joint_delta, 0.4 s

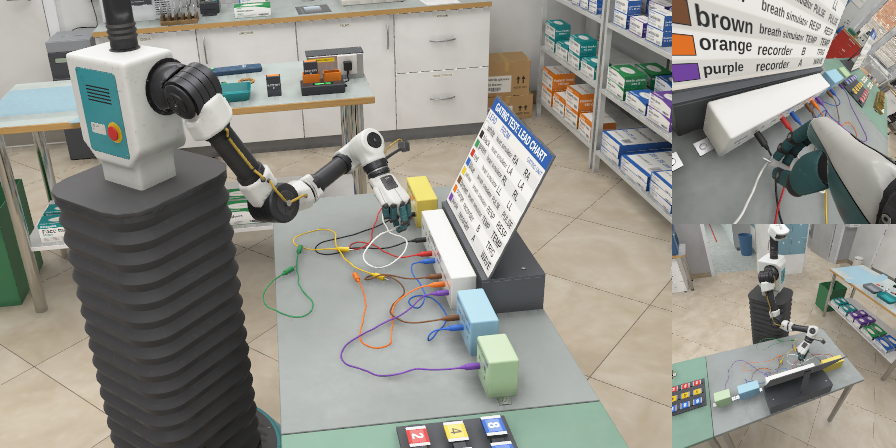R joints 18 15 82 -23 -108 102, 414 -442 71, 4 -1 -100, -39 -92 0, 7, tips 15 36 124, 23 57 126, 6 58 125, -10 43 56, -22 42 51. Torso joints 451. Base. Camera -1090 -1440 969, 70 56 -44, 60 -80 -6

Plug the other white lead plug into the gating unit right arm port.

R610479300515473726493t503522491i497486494m500491496r500500500l500500500 B500500500
